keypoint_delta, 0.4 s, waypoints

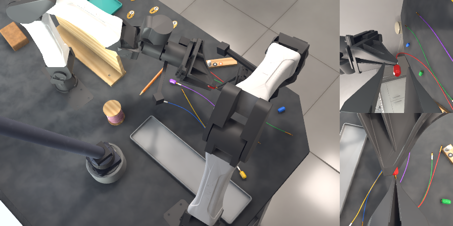R 44 952 551, -56 81 15, 29 2 96, 2. L 13 951 558, 90 34 -27, -25 92 30, 36. Camera 1073, -8 89 45, 100 9 0

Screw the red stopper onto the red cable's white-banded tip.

R500500500501500505499499497 L500500501503475477498525522
